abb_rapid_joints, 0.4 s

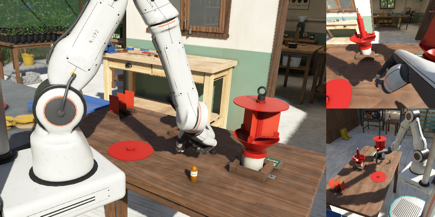R joints 20 23 137 91 48 -117, 528 47 906, 0 57 -82, 100 1 1, 5, tips 21 47 176, 22 85 177, 9 62 97, -14 57 86, -30 57 78. Torso joints 577. Base. Camera -193 -709 1392, 60 74 -31, 78 -62 4
MoveAbsJ [19.6,22.8,136.6,91.3,47.8,-116.8], vmax, fine, tool0;
g_MoveTo 5.0;
Set_thumb [21.1,47.3,175.6];
Set_index [22.2,85.4,177.3];
Set_middle [9.4,61.9,96.9];
Set_ring [-13.8,57.2,85.8];
Set_little [-30.0,56.9,77.6];
Set_torso [577.1];
Set_base [0.0,0.0,0.0];

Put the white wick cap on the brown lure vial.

MoveAbsJ [15.8,6.5,138.1,77.8,37.5,-93.5], vmax, fine, tool0;
g_MoveTo 0.0;
Set_thumb [22.6,62.3,171.1];
Set_index [24.2,70.9,172.6];
Set_middle [9.4,62.2,91.0];
Set_ring [-13.8,58.3,81.6];
Set_little [-30.4,58.7,73.1];
Set_base [0.1,0.0,0.0];
